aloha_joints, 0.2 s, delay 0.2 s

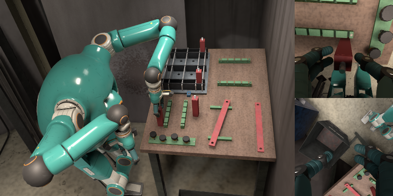R joints 26 111 17 131 -61 93 99, 310 -322 258, 0 0 -100, -68 73 0, 39, tips 0 -29 146, 12 27 147, -12 27 147. L joints 110 48 -85 127 -88 80 12, 336 60 107, -1 4 -100, 0 -100 -4, 39, tips 0 28 145, 12 -28 146, -12 -28 147. Torso joints 434. Base. Camera 651 -1001 1267, -23 68 -69, 97 18 -14
[1.917, 0.843, -1.489, 2.221, -1.543, 1.396, 0.214, 0.31, 0.000, 0.028, 0.145, 0.012, -0.028, 0.146, -0.012, -0.028, 0.147, 0.448, 1.934, 0.295, 2.295, -1.059, 1.617, 1.725, 0.31, 0.000, -0.029, 0.146, 0.012, 0.027, 0.147, -0.012, 0.027, 0.147, 0.434, 0.000, 0.000, 0.000]

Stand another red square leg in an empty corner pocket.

[1.917, 0.843, -1.489, 2.221, -1.544, 1.395, 0.215, 0.24, 0.000, 0.024, 0.145, 0.012, -0.024, 0.146, -0.012, -0.023, 0.147, 0.448, 1.935, 0.295, 2.295, -1.059, 1.616, 1.725, 0.31, 0.000, -0.029, 0.146, 0.012, 0.028, 0.147, -0.012, 0.028, 0.147, 0.434, 0.000, 0.000, 0.000]
